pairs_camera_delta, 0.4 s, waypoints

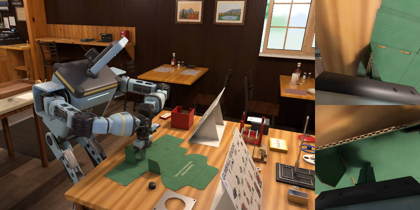R -79 288 1389, -2 94 34, 58 -26 77, 0. L -64 221 1517, 0 94 33, 83 18 -53, 10. Base. Camera 759, 1 -94 -34

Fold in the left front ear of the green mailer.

R: position x=+0 y=+13 z=+5 rotation rx=+0.2 ry=-0.1 rz=+0.2 grip=+5 | L: position x=+9 y=-21 z=-7 rotation rx=+0.5 ry=+0.1 rz=+0.8 grip=+57 | base forward=+0 left=+0 turn_left=+0.0
